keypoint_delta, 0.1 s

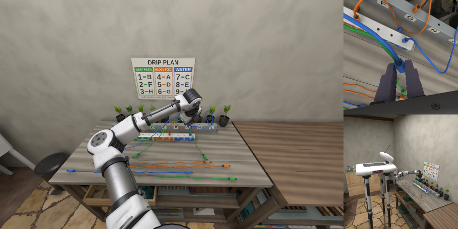R 104 417 522, 9 91 41, 78 -32 53, 15. Base. Head 0 34. Camera 1435, 0 57 83, 100 0 0

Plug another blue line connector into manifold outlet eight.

R498506508493478542474490519 B500500500 E501500
